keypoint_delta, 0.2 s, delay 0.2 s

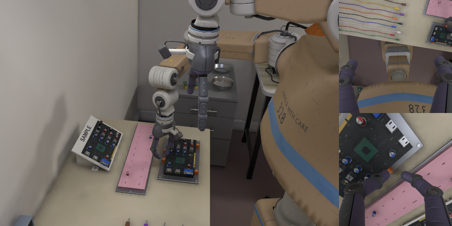R 20 785 951, 1 100 0, -78 0 -63, 18, tips 0 -18 146, 0 17 147. L 79 378 629, 0 100 0, -11 0 99, 126, tips 0 75 146, 0 -74 147. Base. Camera 848, 3 54 84, 100 -6 0

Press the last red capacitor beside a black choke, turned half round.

R412503450502501502495501497t500500500i500500500 L500500501501500499501500499
